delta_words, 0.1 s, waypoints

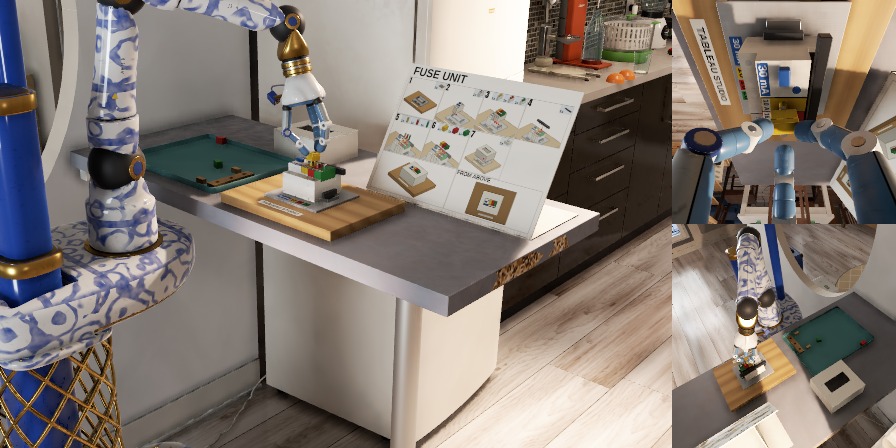R -40 480 1634, 22 95 -20, 94 -15 32, 19, tips 0 -19 146, 14 11 146, -13 8 145. Base. Camera 614, 0 37 93, 100 -1 0

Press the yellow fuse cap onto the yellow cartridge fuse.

R right 0 cw 1 close 16t500503500i496497498m501499500 B500500500
